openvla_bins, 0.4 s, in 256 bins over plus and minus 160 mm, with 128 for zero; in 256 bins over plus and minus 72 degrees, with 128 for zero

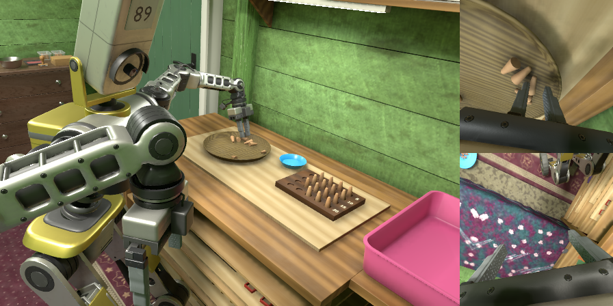R -102 166 523, -6 90 43, 23 -41 88, 110. L 65 -83 1546, 20 96 19, 70 -27 67, 25. Base. Camera 636, 6 -90 -43

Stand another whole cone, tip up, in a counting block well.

128 128 128 128 128 128 255 126 134 128 128 128 128 58 128 128 128
